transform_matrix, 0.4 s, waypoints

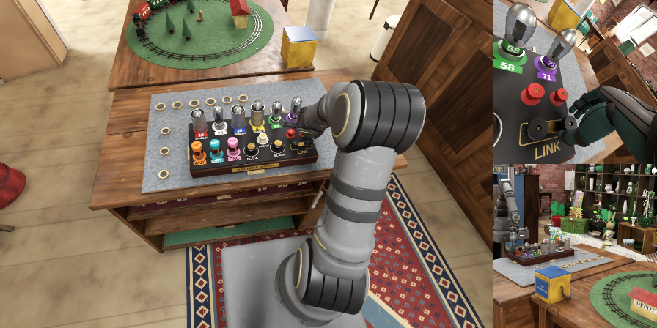R 499 -145 90, 0 -1 -100, 71 -71 1, 32, tips 13 17 105, 18 61 106, 3 62 106. Base. Head -9 56. Camera 10 148 725, 55 -8 -83, -15 -99 0
matrix: 0.705 0.709 0.003 0.499 0.709 -0.705 -0.008 -0.145 -0.004 0.008 -1.000 0.090; gripper: 0.032; thumb: 0.013 0.017 0.105; index: 0.018 0.061 0.106; middle: 0.003 0.062 0.106
base: 0.000 0.000 0.000
head: -0.150 0.980

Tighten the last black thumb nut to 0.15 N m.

matrix: -0.184 0.983 0.000 0.498 0.983 0.184 0.005 -0.144 0.005 0.001 -1.000 0.090; gripper: 0.034; middle: 0.003 0.063 0.106
